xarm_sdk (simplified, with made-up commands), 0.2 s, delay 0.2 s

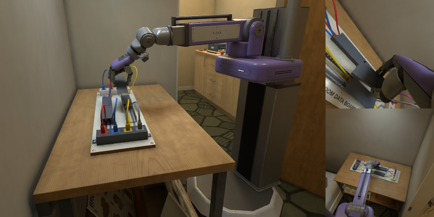R 677 -74 117, -4 -29 -95, 99 -17 1, 38, tips 15 17 122, 24 70 123, 7 71 123, -8 28 65, -17 31 57. Base. Camera 897 877 349, -39 -85 -35, -91 41 0
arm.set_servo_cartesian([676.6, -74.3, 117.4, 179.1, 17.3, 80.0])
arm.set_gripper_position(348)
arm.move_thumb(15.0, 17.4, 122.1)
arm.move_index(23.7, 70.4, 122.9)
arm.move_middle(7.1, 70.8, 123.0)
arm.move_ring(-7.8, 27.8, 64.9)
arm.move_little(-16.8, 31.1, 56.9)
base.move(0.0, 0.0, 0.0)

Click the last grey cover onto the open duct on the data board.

arm.set_servo_cartesian([656.1, -72.9, 78.2, 179.3, 17.8, 79.9])
arm.set_gripper_position(213)
arm.move_thumb(17.9, 46.1, 113.1)
arm.move_index(22.2, 55.3, 120.1)
arm.move_middle(6.1, 55.8, 118.0)
arm.move_ring(-8.0, 27.8, 64.2)
arm.move_little(-16.1, 30.7, 58.3)
base.move(-0.1, 0.2, 0.0)
